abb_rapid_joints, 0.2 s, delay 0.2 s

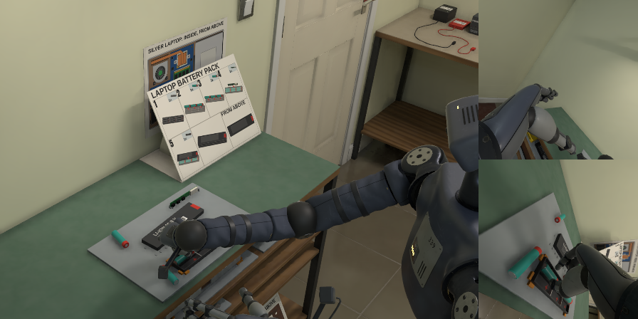R joints 56 3 -39 58 -15 -109 43, 648 -217 40, -32 -43 -85, 80 -60 0, 10, tips 15 30 124, 15 66 126, 7 45 63, -10 42 56, -22 42 51. L joints 20 17 9 133 35 -63 70, 550 204 315, 59 -79 -17, -80 -55 -23, 96, tips 15 12 123, 21 -106 124, 4 -106 125, -13 -107 122, -28 -104 102. Torso joints 630. Camera 554 959 1113, -2 -83 -55, -100 -1 7
T_ROB_R: MoveAbsJ [56.0,2.8,-38.9,57.6,-15.4,-109.0,42.7], vmax, fine, tool0;
T_ROB_R: g_MoveTo 10.4;
T_ROB_R: Set_thumb [15.1,30.1,124.5];
T_ROB_R: Set_index [15.3,66.2,125.7];
T_ROB_R: Set_middle [6.6,44.9,62.7];
T_ROB_R: Set_ring [-10.4,42.4,56.1];
T_ROB_R: Set_little [-22.0,42.2,51.0];
T_ROB_L: MoveAbsJ [20.1,16.6,9.4,132.8,35.5,-63.3,70.1], vmax, fine, tool0;
T_ROB_L: g_MoveTo 96.0;
T_ROB_L: Set_thumb [15.0,12.0,123.1];
T_ROB_L: Set_index [21.1,-105.6,124.2];
T_ROB_L: Set_middle [4.0,-106.2,125.3];
T_ROB_L: Set_ring [-12.6,-106.9,121.5];
T_ROB_L: Set_little [-28.2,-104.4,102.2];
Set_torso [630.0];

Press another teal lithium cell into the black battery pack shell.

T_ROB_R: MoveAbsJ [56.3,2.6,-38.9,57.4,-15.4,-109.1,42.6], vmax, fine, tool0;
T_ROB_R: g_MoveTo 9.8;
T_ROB_R: Set_thumb [15.1,29.2,124.5];
T_ROB_R: Set_index [15.4,64.8,125.6];
T_ROB_R: Set_middle [6.7,43.4,71.2];
T_ROB_R: Set_ring [-10.3,40.8,61.2];
T_ROB_R: Set_little [-21.1,39.1,57.8];
